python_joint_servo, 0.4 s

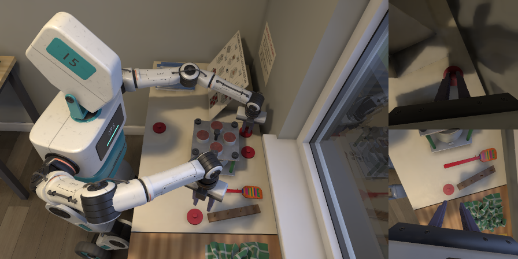R joints 127 17 -125 77 -50 80 145, 520 -120 193, 0 0 -100, 98 -17 0, 40. L joints 93 28 -111 38 95 -82 100, 630 397 25, 0 21 -98, 100 0 0, 18. Torso joints 252. Base. Camera 558 -571 1172, -12 61 -78, 97 25 5
right.servo_j([2.219, 0.305, -2.181, 1.339, -0.877, 1.401, 2.524])
right.gripper.move(0.040)
left.servo_j([1.622, 0.483, -1.939, 0.667, 1.664, -1.429, 1.752])
left.gripper.move(0.018)
torso.move(0.252)
base.move(0.000, 0.000, 0.000)

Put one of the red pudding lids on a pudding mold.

right.servo_j([2.219, 0.305, -2.181, 1.340, -0.877, 1.401, 2.524])
left.servo_j([1.774, 0.482, -1.963, 0.677, 1.706, -1.560, 1.724])
left.gripper.move(0.000)
